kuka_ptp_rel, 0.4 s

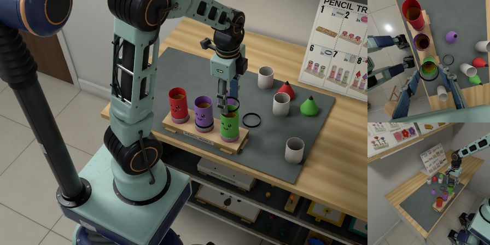R joints 27 8 16 126 -3 47 -98, 382 -73 190, 0 0 -100, 100 0 0, 58. Torso joints 340. Base. Camera -486 -511 1189, 55 38 -74, 50 -86 -8

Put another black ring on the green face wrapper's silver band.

PTP_REL {A1 -0.21, A2 1.14, A3 -0.15, A4 0.78, A5 -0.55, A6 -1.89, A7 0.48}
GRIP(54.6)
